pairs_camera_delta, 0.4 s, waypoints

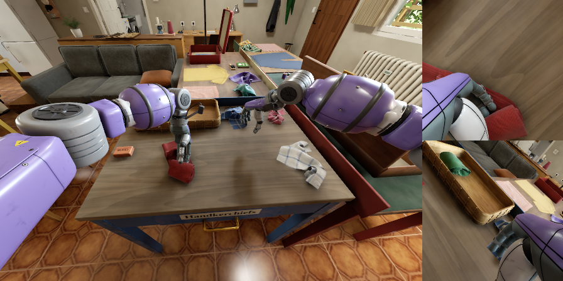R 155 -61 567, 0 71 71, -50 -62 61, 52, tips 15 13 124, 21 80 125, 4 81 125, -13 81 121. L -102 77 518, -3 96 -26, -1 -26 -96, 53, tips 15 -11 124, 21 -82 126, 4 -77 125, -13 -78 122. Base. Head -5 45. Camera 1266, 0 -71 -71

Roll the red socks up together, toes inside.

R: position x=+0 y=+0 z=+0 grip=+1 thumb thumb_x=+0 thumb_y=+0 thumb_z=+0 index index_x=+0 index_y=+0 index_z=+0 middle middle_x=+0 middle_y=+0 middle_z=+0 ring ring_x=+0 ring_y=+0 ring_z=+1 | L: position x=-2 y=-12 z=+1 rotation rx=+2.6 ry=-0.2 rz=-1.0 grip=+3 thumb thumb_x=+0 thumb_y=-1 thumb_z=+0 index index_x=+0 index_y=+0 index_z=-1 middle middle_x=+0 middle_y=-9 middle_z=+0 ring ring_x=+0 ring_y=-4 ring_z=+0 | base forward=+0 left=+0 turn_left=+0.0 | head pan=+0.0 tilt=+0.2
